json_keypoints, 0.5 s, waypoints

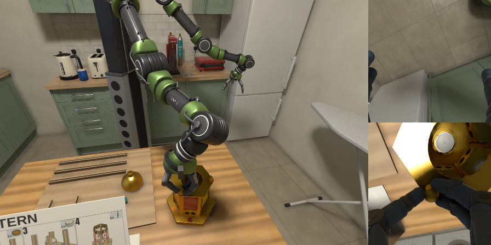R 489 -644 1019, 1 0 -100, 93 36 1, 8, tips 0 -14 144, 12 10 145, -12 13 146. L 568 399 953, 0 0 -100, -100 0 0, 126, tips 0 75 145, 12 -74 147, -12 -74 147. Base. Camera 601 -964 1484, -26 80 -54, 95 31 1
{"right": {"points": [487.6, -644.2, 1139.4, 475.8, -649.3, 1019.3, 502.1, -639.1, 1019.6], "thumb": [0.0, -13.8, 144.2], "index": [11.5, 9.9, 144.7], "middle": [-11.5, 13.1, 145.6]}, "left": {"points": [567.8, 399.0, 1073.0, 494.6, 399.3, 953.1, 640.7, 399.1, 953.0], "thumb": [0.0, 75.2, 145.4], "index": [11.5, -74.1, 146.5], "middle": [-11.5, -74.1, 146.5]}, "base": [0.0, 0.0, 0.000]}

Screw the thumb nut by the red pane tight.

{"right": {"points": [488.4, -644.3, 1140.7, 470.5, -644.2, 1020.7, 506.1, -644.2, 1020.7], "thumb": [0.0, -17.1, 144.4], "index": [11.5, 14.1, 145.2], "middle": [-11.5, 16.8, 146.0]}, "left": {"points": [568.0, 398.6, 1073.0, 494.8, 399.0, 953.1, 640.9, 398.8, 952.9]}, "base": [0.1, 0.1, 0.000]}
